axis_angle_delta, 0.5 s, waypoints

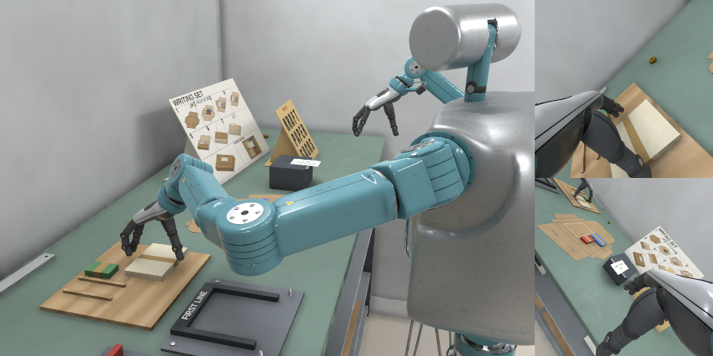R 472 -389 161, 0 0 -100, 82 58 0, 96, tips 15 -12 123, 21 106 124, 4 106 125. L 612 379 40, 0 0 -100, -93 -36 0, 96, tips 15 11 123, 21 -105 124, 4 -105 125. Base. Camera -193 1021 583, 57 -74 -35, -79 -61 -1

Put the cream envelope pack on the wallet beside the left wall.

right position: 0.0 0.0 0.0; rotation: 0.28 0.01 -0.96 0.2; thumb: 0.0 0.0 0.0
left position: 0.0 0.0 -1.6; rotation: 0.79 -0.59 -0.18 0.2; gripper: 9.0; thumb: 0.0 -0.9 0.1; index: 0.0 0.5 0.1; middle: 0.0 0.5 0.0
base: 0.0 0.0 0.0
